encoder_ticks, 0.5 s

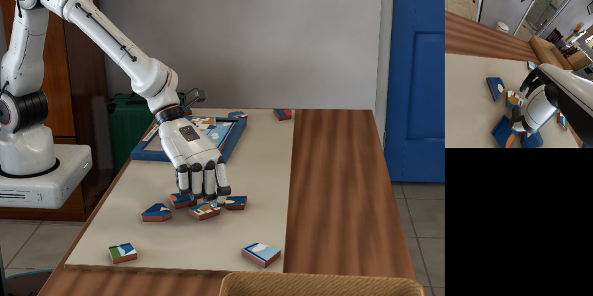R joints 30 15 106 -29 27 26, 620 -329 41, 0 -1 -100, 71 -70 1, 30, tips 23 31 156, 23 103 158, 9 62 106, -14 57 94, -30 55 85. Torso joints 385. Base. Camera 847 -1635 697, -13 92 -37, 99 12 -3
2387,2222,3254,1716,2354,2341,30,23,31,156,23,103,158,9,62,106,-14,57,94,-30,55,85,385,0,0,2048

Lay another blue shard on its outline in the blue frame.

2386,2238,3261,1698,2336,2378,30,23,31,156,23,103,158,9,62,106,-14,57,94,-30,55,85,385,0,0,2048
